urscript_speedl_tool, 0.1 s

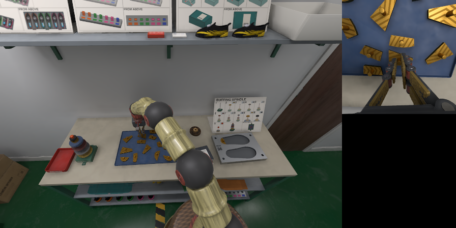R -229 897 650, 0 100 0, -99 0 -13, 10. Base. Camera 949, 0 72 70, 100 -1 0

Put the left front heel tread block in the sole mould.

speedl(in_tool([0.035, -0.152, -0.193, 0.04, -0.01, -0.40]), a=5)
rq_move(242)
set_base([0.000, 0.000, 0.00])
